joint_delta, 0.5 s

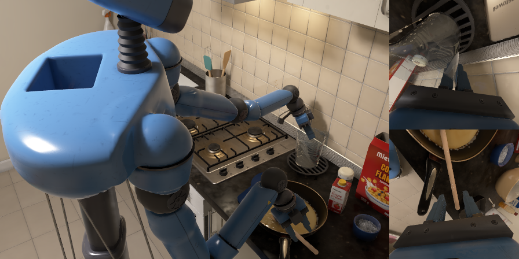R joints -33 9 119 -19 -108 98, 483 -35 155, 43 -9 -90, 87 30 39, 42. L joints 33 53 37 25 -72 -48, 716 521 127, 48 -17 -86, 21 97 -8, 12. Torso joints 789. Base. Camera 108 -810 1066, 6 84 -55, 100 -8 -2

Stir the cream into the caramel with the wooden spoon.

R500501499500500500500 L499498500499504499488 B500500500
